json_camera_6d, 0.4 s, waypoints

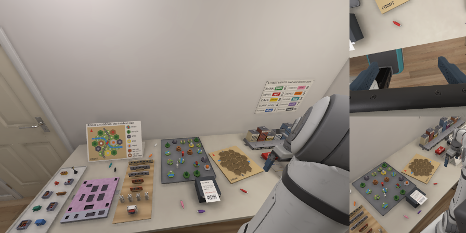R 475 235 528, 0 87 50, 100 0 1, 110. Base. Camera 770, 0 -87 -50
{"arm": {"position": [0.475, 0.235, 0.528], "rotation": [-0.006, -0.497, 0.868, 1.000, -0.002, 0.005], "gripper": 0.110}, "base": [0.000, 0.000, 0.000]}

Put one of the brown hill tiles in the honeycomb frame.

{"arm": {"position": [0.476, 0.236, 0.525], "rotation": [0.003, -0.497, 0.868, 1.000, 0.001, -0.002], "gripper": 0.110}, "base": [0.010, -0.003, 0.101]}
